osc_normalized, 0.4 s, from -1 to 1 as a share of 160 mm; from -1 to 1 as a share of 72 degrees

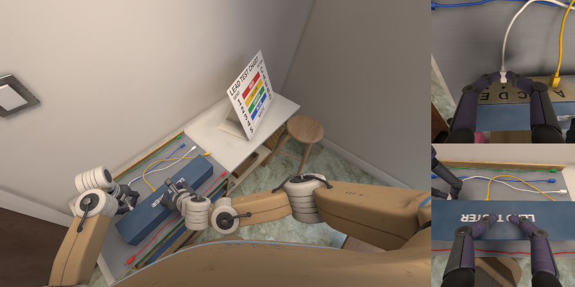R 355 99 108, 61 40 -69, 54 -84 0, 20, tips 0 -18 146, 0 18 147. L 341 265 63, 0 0 -100, 57 -82 0, 5, tips 0 12 145, 0 -10 145. Base. Camera 84 -15 737, 58 -12 -81, -20 -98 0

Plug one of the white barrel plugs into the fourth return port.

[0.000, 0.000, 0.000, 0.000, 0.000, 0.000, 0.51, 0.000, 0.000, 0.000, 0.000, 0.000, 0.000, -0.052, -0.031, -0.006, 0.000, 0.000, 0.000, 1.00, 0.000, 0.000, 0.000, 0.000, 0.000, 0.000, 0.000, 0.000, 0.000]
